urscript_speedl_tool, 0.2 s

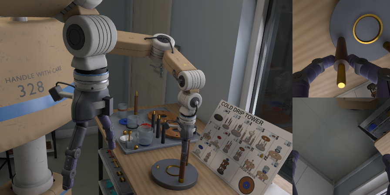R -90 289 456, 0 100 0, 39 0 92, 126, tips 0 -74 146, 0 74 147. L 170 551 917, 0 100 0, 12 0 99, 15, tips 0 16 145, 0 -15 146. Base. Camera 687, 2 33 95, 100 -5 0

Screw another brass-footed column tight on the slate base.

speedl(in_tool([0.000, 0.000, 0.000, 0.00, 0.00, 0.00]), a=5) # right
rq_move(0) # right
set_thumb([0.000, 0.000, 0.000]) # right
set_index([0.000, 0.000, 0.000]) # right
speedl(in_tool([0.002, 0.000, 0.002, 0.00, 0.01, 2.04]), a=5) # left
rq_move(255) # left
set_thumb([0.000, 0.000, 0.000]) # left
set_index([0.000, -0.008, 0.001]) # left
set_base([0.000, 0.000, 0.00])
